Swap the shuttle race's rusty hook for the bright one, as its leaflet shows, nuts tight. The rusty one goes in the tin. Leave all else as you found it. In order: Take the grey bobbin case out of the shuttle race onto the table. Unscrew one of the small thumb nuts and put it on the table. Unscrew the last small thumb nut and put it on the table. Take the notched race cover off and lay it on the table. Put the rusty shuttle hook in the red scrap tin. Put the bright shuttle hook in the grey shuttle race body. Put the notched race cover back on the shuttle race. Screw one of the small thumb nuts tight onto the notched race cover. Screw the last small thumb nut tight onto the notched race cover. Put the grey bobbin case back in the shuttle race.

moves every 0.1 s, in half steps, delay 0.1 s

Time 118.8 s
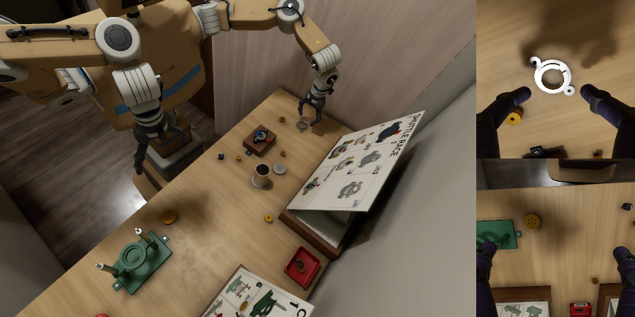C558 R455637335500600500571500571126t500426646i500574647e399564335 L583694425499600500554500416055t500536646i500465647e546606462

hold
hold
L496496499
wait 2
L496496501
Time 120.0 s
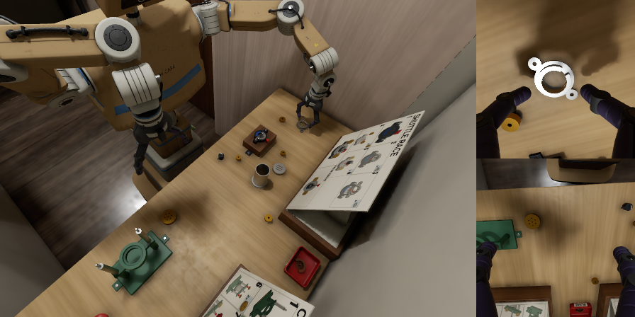C558 R455638335500600500571500571126t500426646i500574647e399564335 L582701426500600500555500416055t500536646i500465647e547611464

L496512501e501510492
L496510501
L497504501
hold
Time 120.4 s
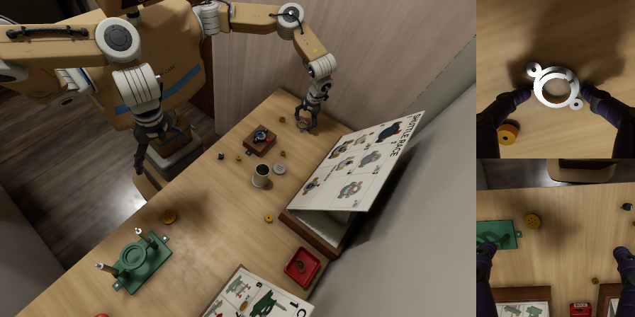C558 R455638335500600500571500571126t500426646i500574647e399564335 L582705426500600500555500417055t500536646i500465647e547613463

L496498501
hold
Lt500495500i500505500
hold
Lt500495500i500505500
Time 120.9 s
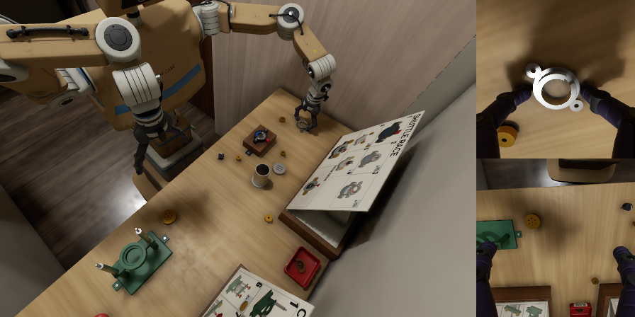C558 R455637335500600500571500571126t500426646i500574647e399564335 L582705426500600500555500417051t500533646i500466647e547613463

Lt500495500i500505500
Lt500501500i500505500
Lt500499500i500502500
Lt500495499i500507498
Lt500493499i500508498
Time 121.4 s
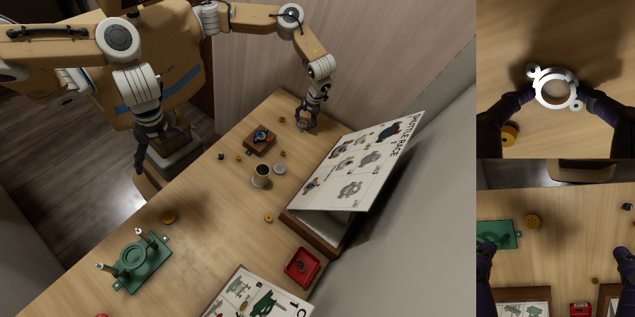C558 R455637335500600500571500571126t500426646i500574647e399564335 L582705426500600500555500417042t500530646i500471646e548613463

L497496501t500493498i500508498
L497488501t500493498i500509498
L496474501t500492498i500511498
L492446497501508498500i500512497
L487422495501518498500t500491498i500514497
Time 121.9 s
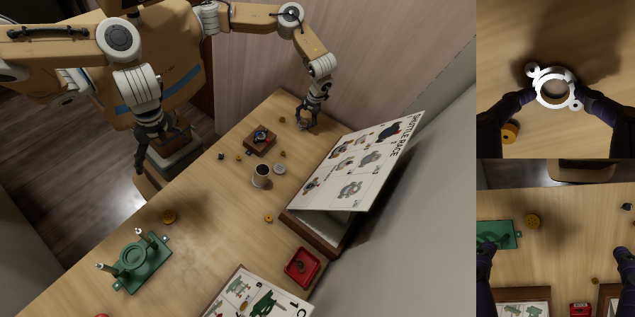C558 R455638335499600500571500571126t500426646i500574647e399564335 L582701426500600500555500416040t500528646i500472646e547609464

L465406485500522500500
L442408472499520502500t500489498i500516496
L415438458500520500500
L394472446502522501500e486468480
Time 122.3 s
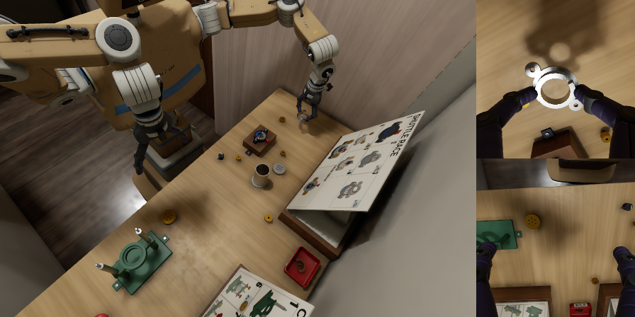C558 R455637335499600500571500571126t500426646i500574647e399564335 L576685423501600499543499410039t500528646i500472646e546600466

L387492442501522503500e486476463
L383496440501522503500e487486455
L383498440499522502500e487496448
L385502443499522502500e482498438
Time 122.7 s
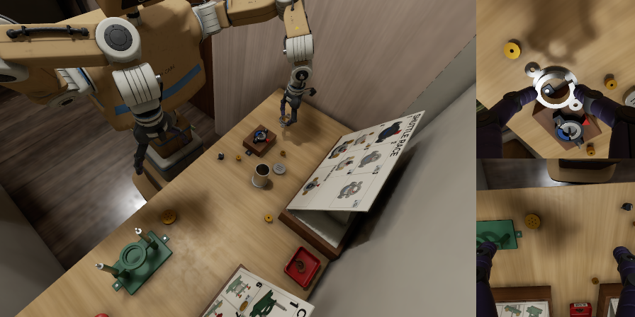C558 R455638335499600500571500571126t500426646i500574647e399564335 L550681409501600500525500403039t500528646i500472646e542595459

L405512452499520502500e482502440
L426520462499520502500
L458518480
L485510494499504502500
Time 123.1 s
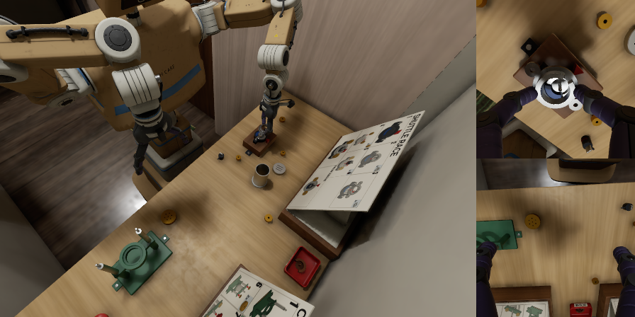C558 R455638335500600500571500571126t500426646i500574647e399564335 L533684400501600500512500401039t500528646i500472646e540595450

hold
hold
L497498501
hold
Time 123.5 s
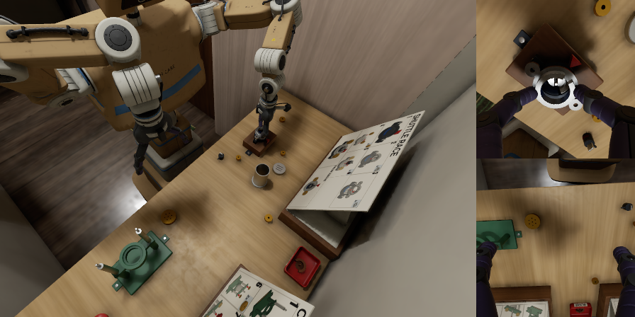C558 R455638335500600500571500571126t500426646i500574647e399564335 L531686399500600500510500401039t500528646i500472646e539596449

hold
hold
hold
L499496504
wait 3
L498502499500502500500
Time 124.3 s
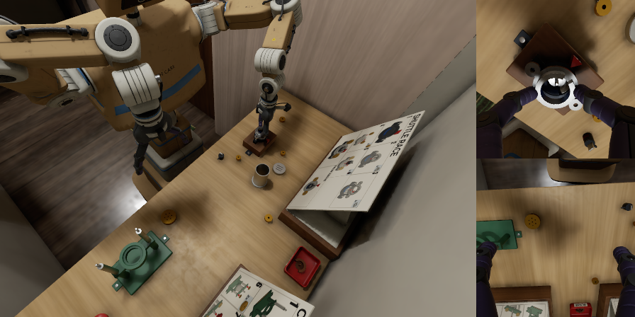C558 R455638335500600500571500571126t500426646i500574647e399564335 L531686399500600500510500401039t500528646i500472646e540596449

L498506499
L498508499
L497510501
L497510501
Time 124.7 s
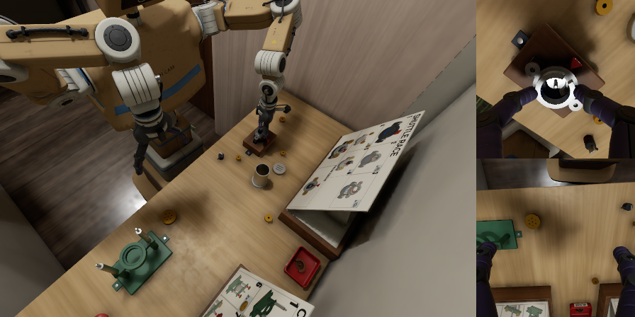C558 R455638335500600500571500571126t500426646i500574647e399564335 L531688399500600500509500400039t500528646i500472646e540597448

L497508501
L497506501
L497506501
L497504501
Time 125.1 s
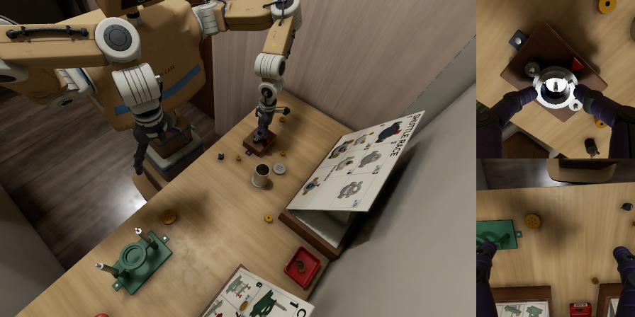C558 R455638335500600500571500571126t500426646i500574647e399564335 L531690399500600500509500400039t500528646i500472646e540599448

hold
hold
Lt500494498i500508498
Lt500499500i500500501
Lt500502500i500498500
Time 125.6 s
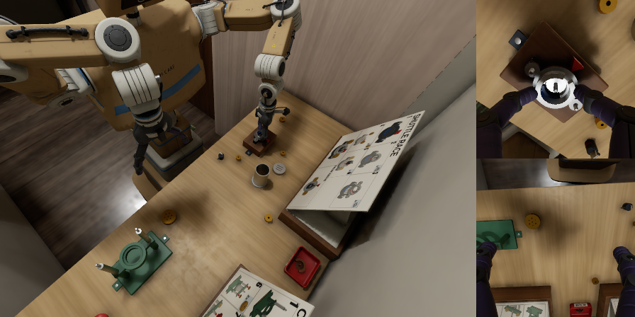C558 R455638335500600500571500571126t500426646i500574647e399564335 L531690399500600500509500400040t500528646i500472646e540599448

Lt500504500i500496500
Lt500508500i500493500
Lt500508499i500492500
Lt500504500
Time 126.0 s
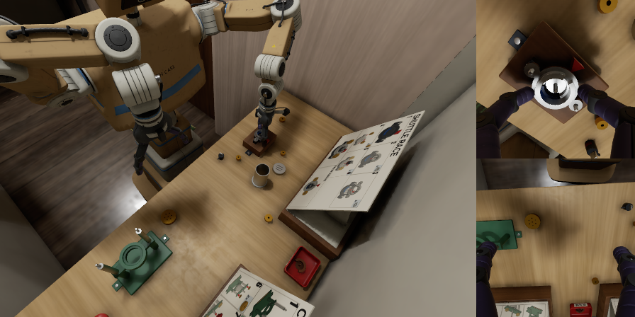C558 R455638335500600500571500571126t500426646i500574647e399564335 L531691399500600500509500400051t500534646i500467646e540599448

Li500498500
L497484501t500499500i500501500
L497462501
L497458501
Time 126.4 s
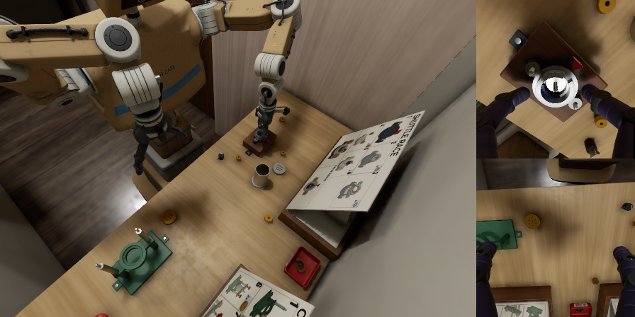C558 R455638335500600500571500571126t500426646i500574647e399564335 L531689399500600500509500400056t500537646i500464646e540599448

L497476501
hold
L499498502
hold
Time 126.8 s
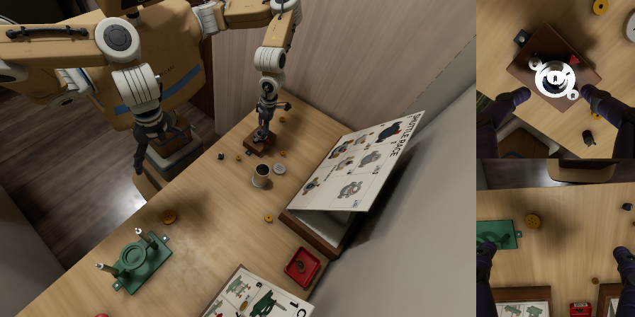C558 R455638335500600500571500571126t500426646i500574647e399564335 L531685399500600500509500400055t500536646i500464646e539595449

hold
L511490493500456500500t500494500i500506500e491492488
L528482482500410500500t500488500i500512500e489490483
L545482470500394500500t500489500e490502475
L556490463500394500500t500497499i500505499e486510463
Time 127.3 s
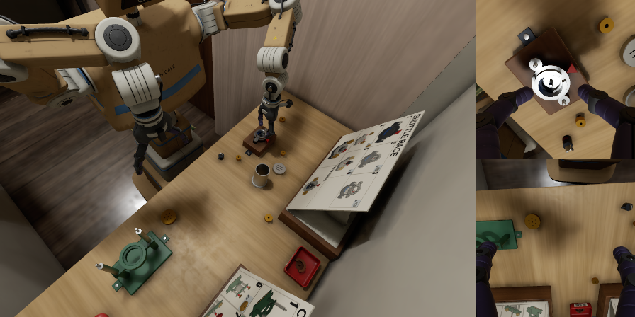C558 R455637335500600500571500571126t500426646i500574647e399564335 L536683396500600500550500414040t500528646i500472646e538594447

L566498460500394500500t500497500i500503500e480514450
L568506459501394498500t500497500i500504500
L558524464501392498500t500492499i500510498
L543540471499392497500t500499500i500502500
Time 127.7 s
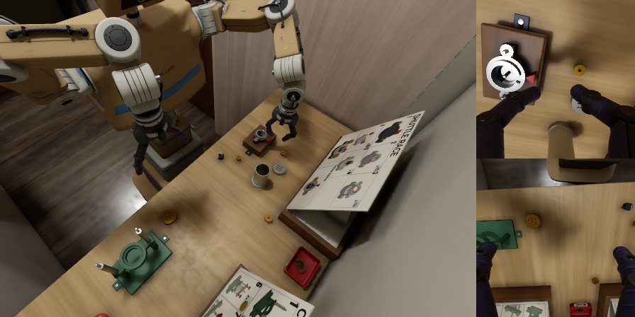C558 R455637335500600500571500571126t500426646i500574647e399564335 L548683388499600501594501466031t500524646i500476646e535597439

L525544484499390497500t500502501i500498501e489546466
L510536495499400497500t500503501
L502520501499438497500
L499506504500478500500
